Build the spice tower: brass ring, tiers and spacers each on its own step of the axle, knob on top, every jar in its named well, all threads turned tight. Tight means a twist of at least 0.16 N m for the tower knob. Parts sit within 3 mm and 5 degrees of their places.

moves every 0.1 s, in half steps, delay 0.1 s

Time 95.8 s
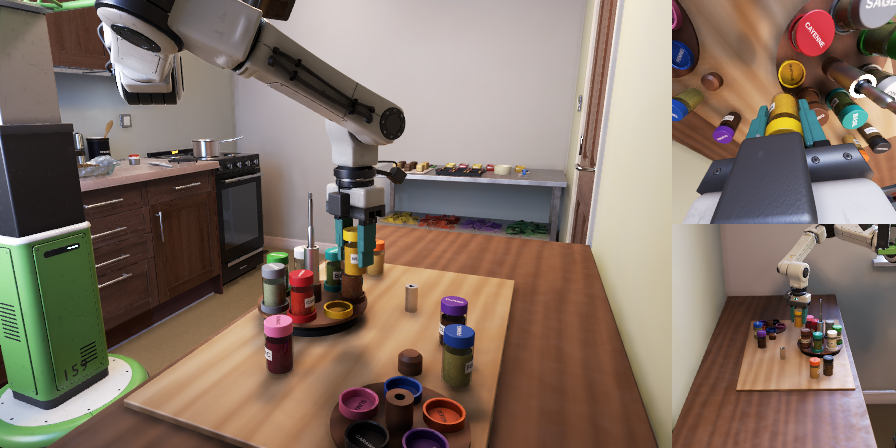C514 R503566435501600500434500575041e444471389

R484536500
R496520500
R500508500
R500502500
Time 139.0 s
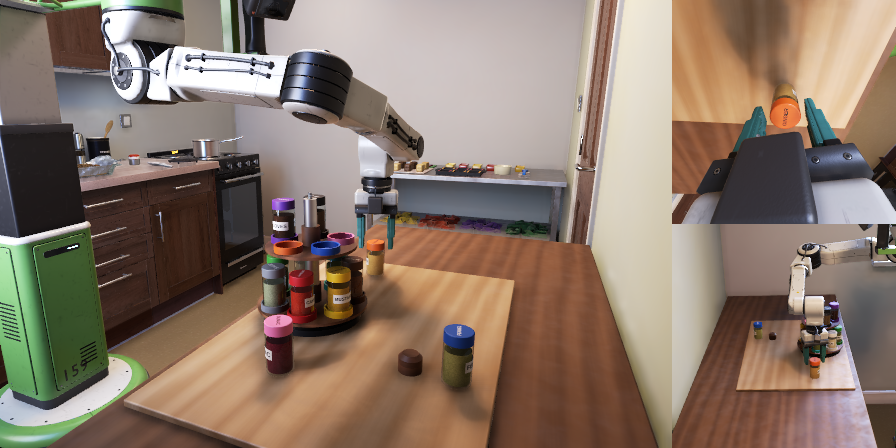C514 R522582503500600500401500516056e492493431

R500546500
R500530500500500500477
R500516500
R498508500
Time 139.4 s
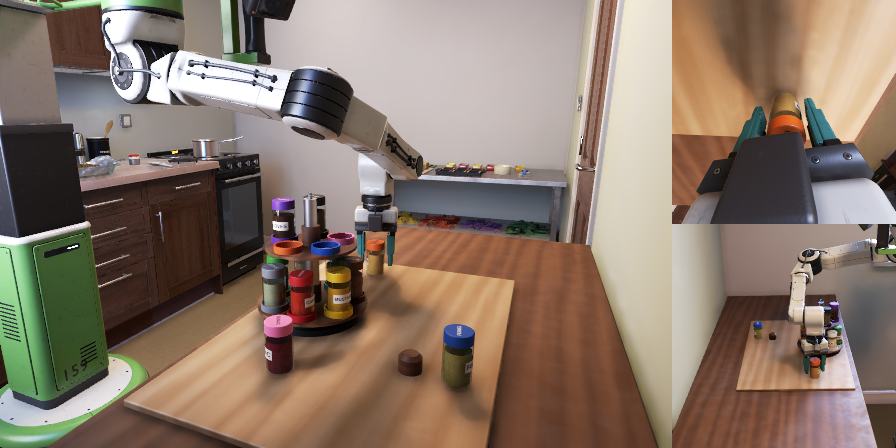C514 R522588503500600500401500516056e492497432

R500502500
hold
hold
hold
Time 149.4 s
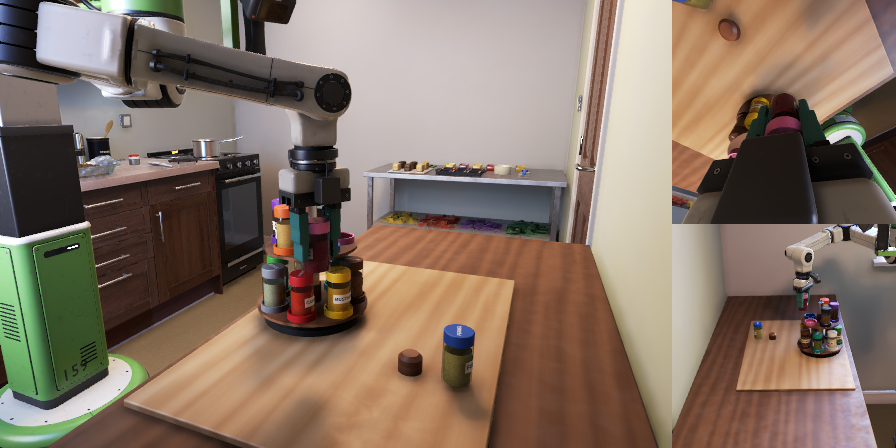C514 R494550417500600500419500441041e422476383

R528452588500468500500
R522458591502468500500
R517466597502468500500
R511480596500468500500
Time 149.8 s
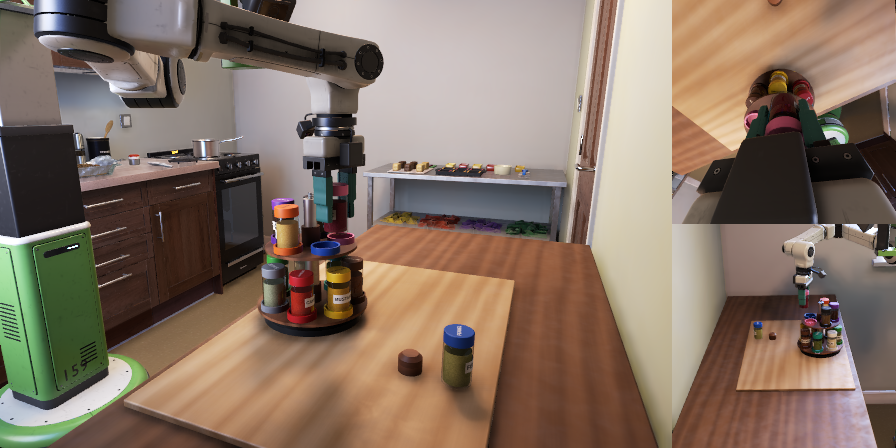C514 R500541435500600500436500423041e436471386

R507502581500472500500
R503524561500480500500
R500532534500488500500
R500528516
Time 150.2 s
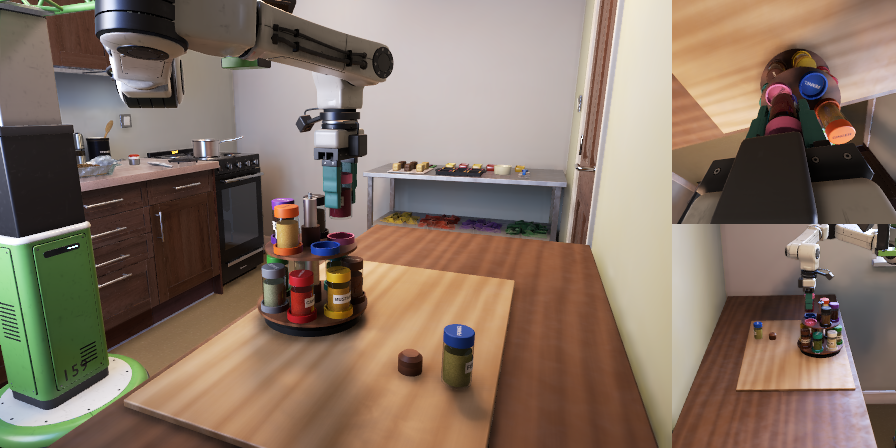C514 R501543451500600500451500413041e447473390

R500516504
R500506500
hold
R500500500
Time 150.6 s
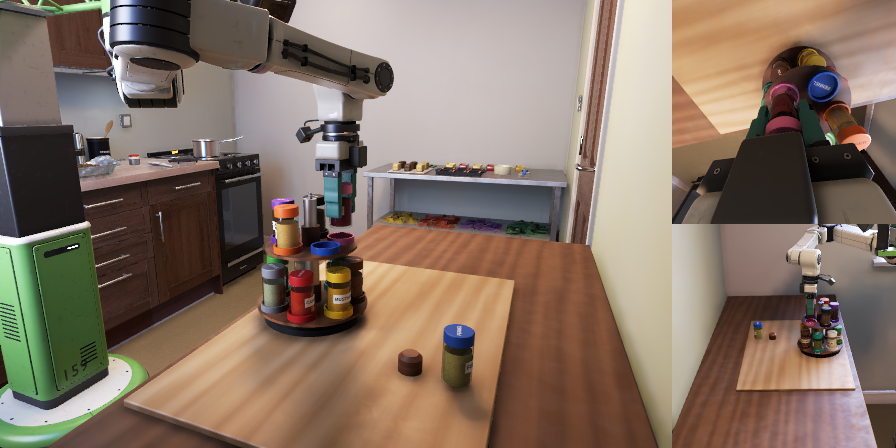C514 R501546452500600500452500412041e448474390

hold
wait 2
R498510500
R498522500
R500526500
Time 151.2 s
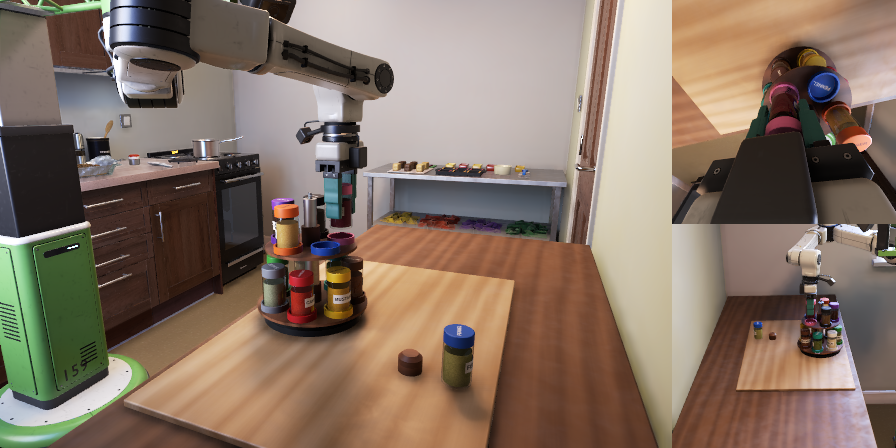C514 R501548452500600500452500413041e448476390

R500524500
R500520500
R500516500500500500515
R500508500
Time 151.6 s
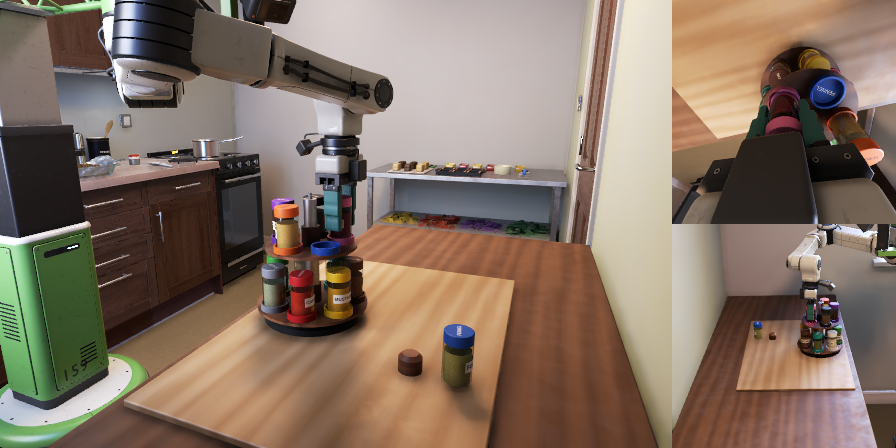C514 R501553452500600500452500412041e449478390

hold
hold
hold
hold
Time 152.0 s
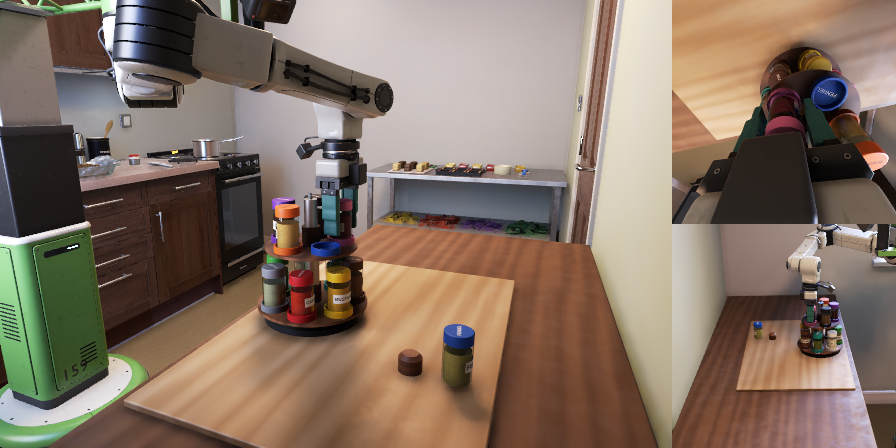C514 R501553452500600500452500412056e449479390

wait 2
R500486500
R500470500
R500444500
R502426496
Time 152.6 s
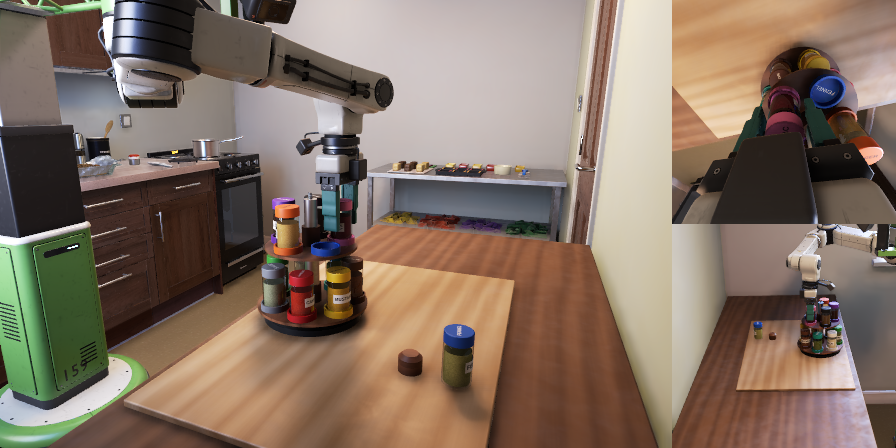C514 R501549452500600500452500413056e448475390

R512424481500504500500
R524438463500506500500
R541464440500510500500
R551488423500514500500
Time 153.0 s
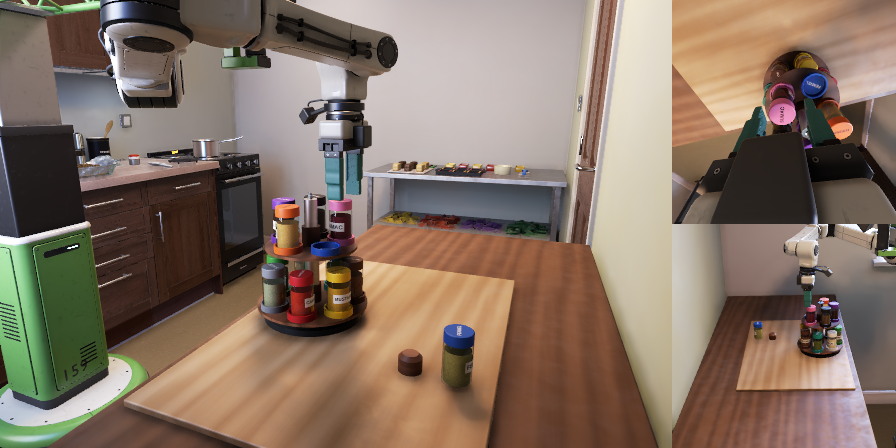C514 R505535446500600500449500414056e445468390

R556508416500514500500
R556520416500514500500
R556530418500514500500
R554536418500514500500
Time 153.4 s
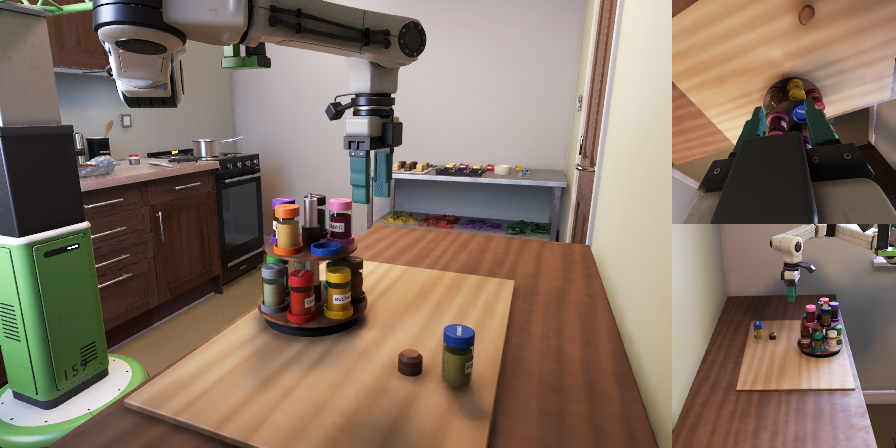C514 R517537429500600500440500420056e445472389

R554538420498514498500
R553542422498512498500
R553544424498512498500
R551550425500512500500
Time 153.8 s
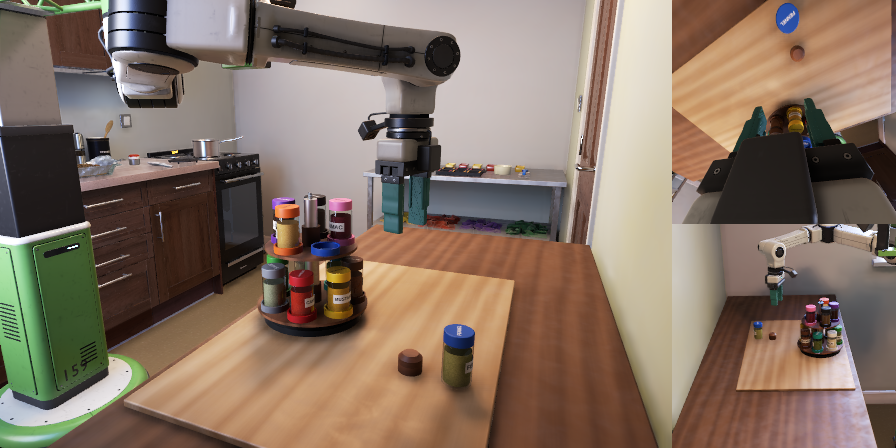C514 R530546410500600500432500427056e450478391

R549556429500512500500
R546564435498512500500
R538570446498510498500
R529572459498506498500
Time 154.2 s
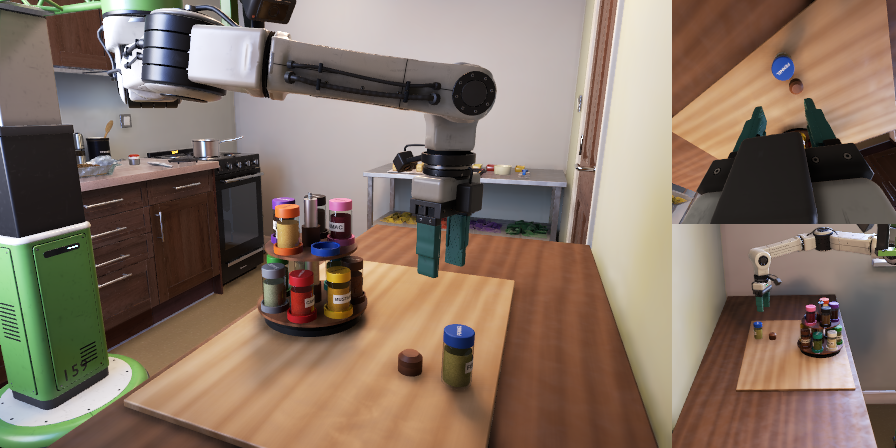C514 R538558397499600501426500432056e458487395

R517556476498504498500
R507536493
R502518498
R502508500
